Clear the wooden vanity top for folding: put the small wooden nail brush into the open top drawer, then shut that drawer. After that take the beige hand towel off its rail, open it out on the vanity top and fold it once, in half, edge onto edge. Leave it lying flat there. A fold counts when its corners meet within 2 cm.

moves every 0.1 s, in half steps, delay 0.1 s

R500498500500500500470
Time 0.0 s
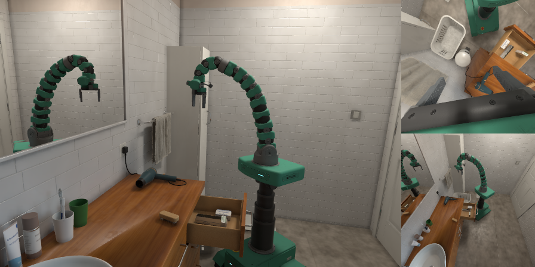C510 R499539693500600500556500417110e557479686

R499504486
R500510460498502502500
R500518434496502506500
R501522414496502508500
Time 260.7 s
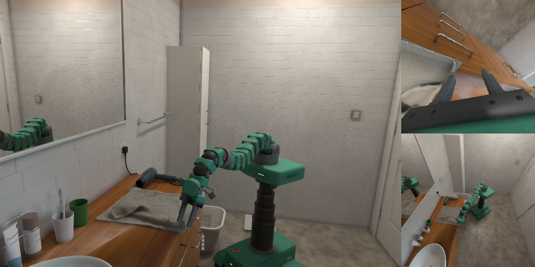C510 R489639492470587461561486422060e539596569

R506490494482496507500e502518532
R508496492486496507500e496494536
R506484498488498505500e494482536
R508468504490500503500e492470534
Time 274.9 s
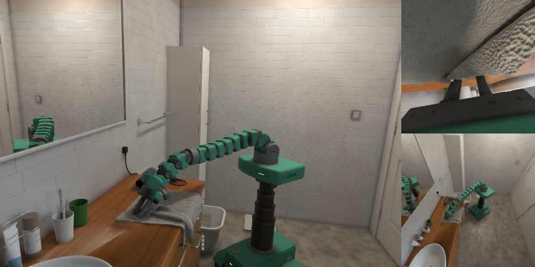C510 R433646521453571447574498433032e506593598

R502500502500500500490
R502500502500500500490
R500500500502500500490
R500500500502500500490
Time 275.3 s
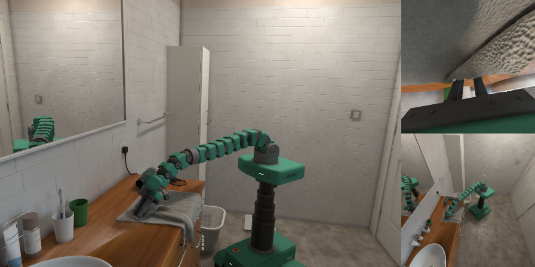C510 R433646521453571447574499433022e507593598

R502502500500500500490
R502500502500500500490
R502500500500500500493
R500502500500500500493
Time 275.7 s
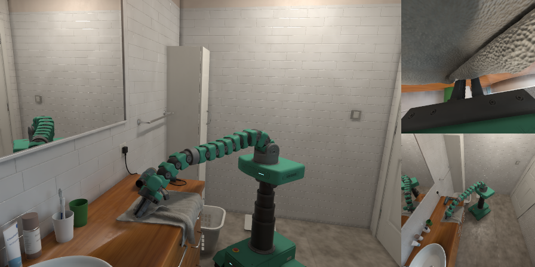C510 R433646521453570447574499433005e507593598

hold
hold
hold
R502500502500500498490
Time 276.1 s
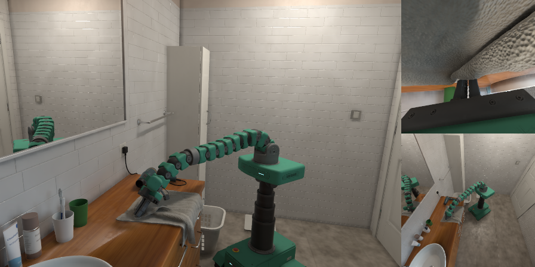C510 R433646521453570447574499433005e507593598

hold
R502502500
hold
hold
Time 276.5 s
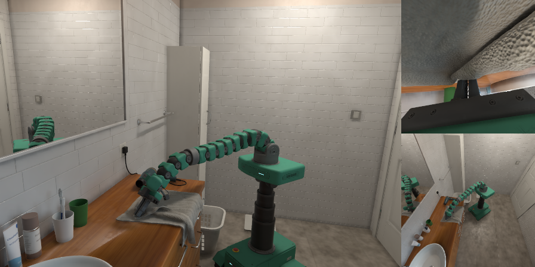C510 R433646521453570447574498433004e506593599

hold
R496482500498504504500
R490466503496508506500
R490458503496510506500
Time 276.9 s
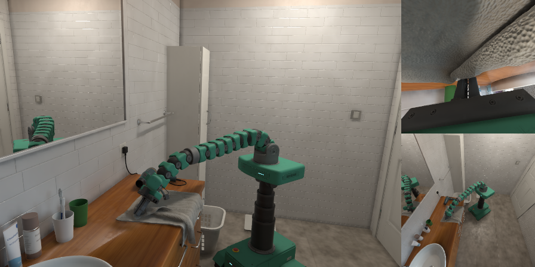C510 R432644521451569447573499431004e507591599

R490458501496508508500
R498476502
R500488502500502502500
hold
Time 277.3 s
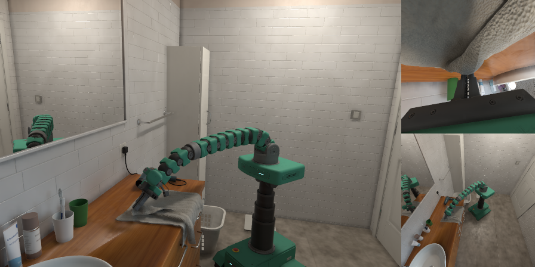C510 R430639522446566448570500428004e508583598

hold
hold
R500496502
hold
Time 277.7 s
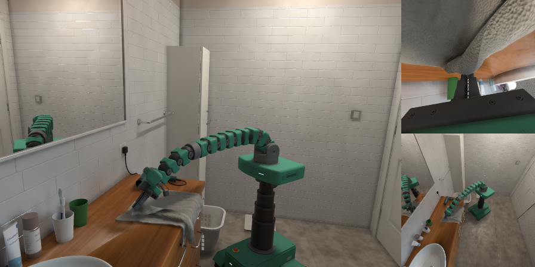C510 R430638522446566448569500428004e508583597

R498496502
hold
R500496502
hold
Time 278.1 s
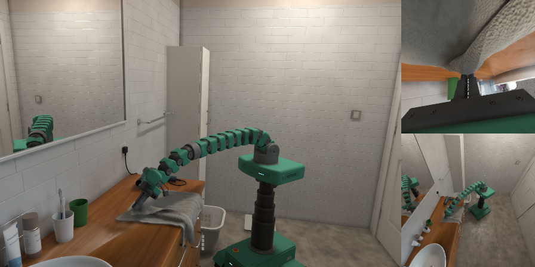C510 R430638522446566448569500428004e508583598

hold
R494488500496504504500
R486478499494506508500
R484476499492506508500
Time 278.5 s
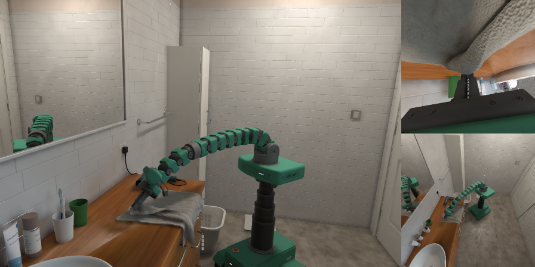C510 R428636522442563448568501426004e508581597

R484480501492504508500
R484478499492504508500
R484478499492506508500
R482486499493506510500
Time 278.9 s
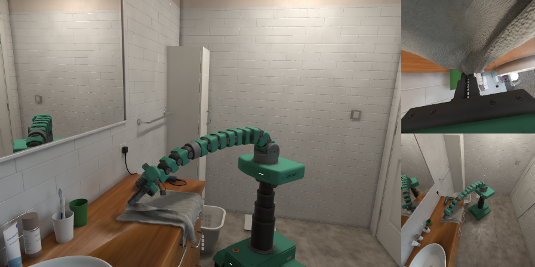C510 R424632521437557446565500424004e509581597

R480492499493506510500
R478502497493504510500
R478510497493504510500
R476514499493504510500
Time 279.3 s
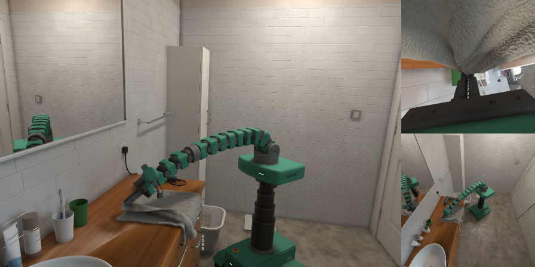C510 R419633521432549446563500422004e508587595

R480512497493504510500
R488508501
hold
R502492500
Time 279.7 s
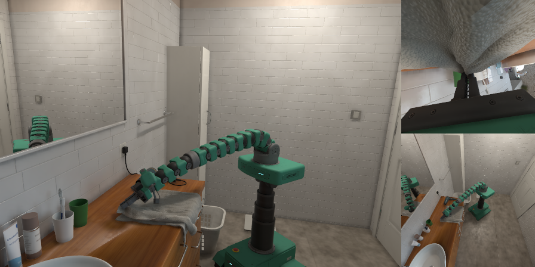C510 R416635520429544445561500421004e508593594

hold
hold
hold
hold
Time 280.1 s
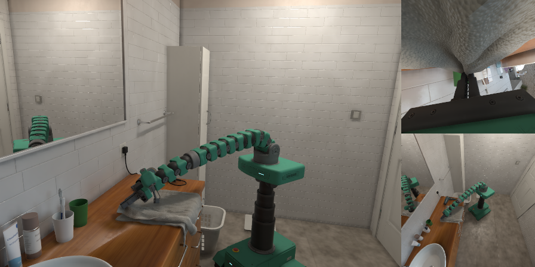C510 R416635520429544445561501421004e508593594

hold
hold
hold
R500508502502500498500
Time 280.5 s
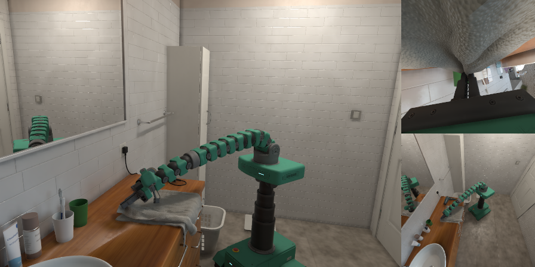C510 R416635520429544445561501421004e508593594

R500520504502500496500
R500524504502500496500
R502522504504500496524e500532498
R500514504
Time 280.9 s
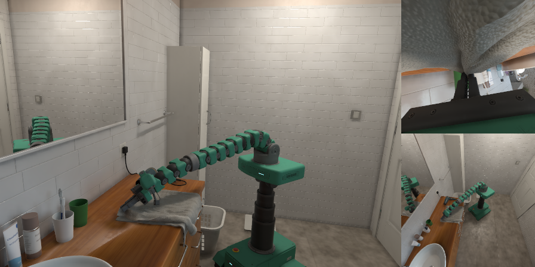C510 R416640521430547446561500421004e508598595

hold
hold
R502498500
hold
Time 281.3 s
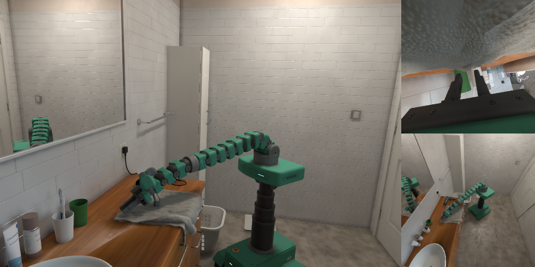C510 R416641521431548446561500421028e508600595

hold
hold
hold
R502496500
hold
R502496500
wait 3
R506474504502500498500
R512452507
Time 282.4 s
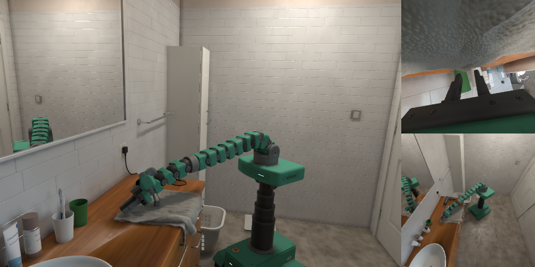C510 R417640521431549447561500421028e508597595

R517434511504500496500
R523438513506502492532
R531440518507504488500
R548448527509506485500
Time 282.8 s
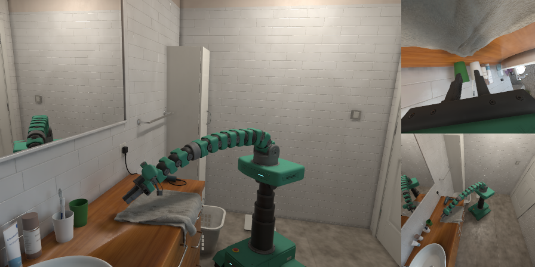C510 R421628523432553449561500420030e509581595

R560460539513510481500
R572468542515512477500
R575474546517514477500
R575476544517514477500
